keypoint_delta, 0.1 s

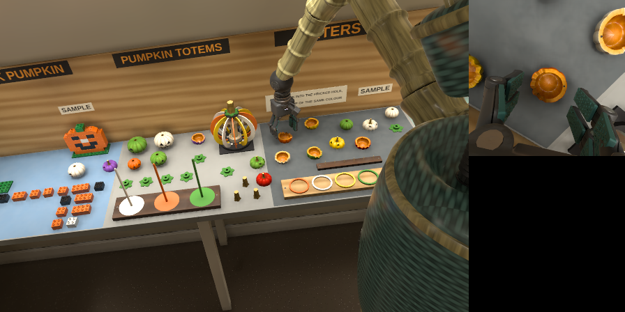R 85 1005 1247, 0 100 0, -91 0 -41, 77. Base. Camera 1054, -8 67 74, 99 12 0

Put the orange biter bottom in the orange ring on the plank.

R503513491500501499500501499 B500500500
